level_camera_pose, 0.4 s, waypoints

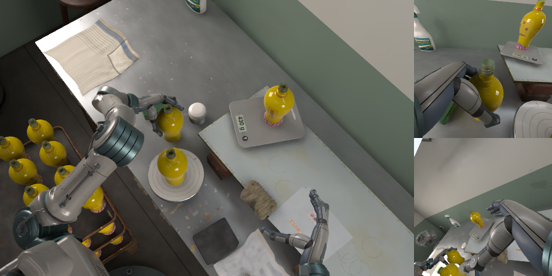R 190 891 244, -57 35 75, 80 1 60, 93, tips 15 -23 116, 21 117 111, 4 118 115, -13 118 112, -28 113 89. L -105 1193 627, 55 75 -37, -56 1 -83, 93, tips 15 10 121, 22 -101 120, 4 -102 123, -12 -101 120, -28 -100 99. Camera 1304, 1 90 43, 100 -1 0
R548723311443535575580501560093t500500500i500500500m500500500r500500500l500500500 L474798407555575463444501417093t500500500i500500500m500500500r500500500l500500500

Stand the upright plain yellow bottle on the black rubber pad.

Rt499500499 L474798407555575463444501417085t500492500i499501500m500508500r500507500l500497497
